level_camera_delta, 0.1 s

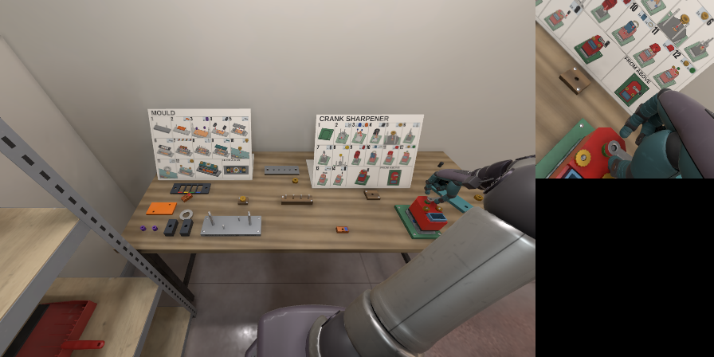R 553 513 432, 0 100 0, -21 0 98, 13, tips 15 27 124, 15 67 125, 7 43 74, -10 40 66, -21 39 60. Base. Head 0 45. Camera 1417, 0 71 71, 100 0 0

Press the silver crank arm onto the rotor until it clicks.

R500490500500500500499t500500500i500500500m500500500r500500500l500500500 B500500500
